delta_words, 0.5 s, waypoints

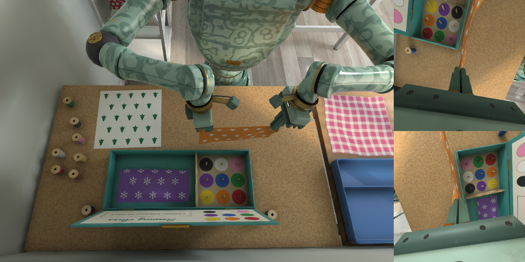R 51 653 273, 20 97 -13, 4 -14 -99, 2. L 261 653 282, -22 97 -15, -4 14 99, 2. Base. Camera 842, 3 93 37, 100 -3 0

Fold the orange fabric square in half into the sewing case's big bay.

R left 2 away 1 tipaway 0 open 2 L left 1 up 1 away 1 tipaway 0 open 1 B518418419
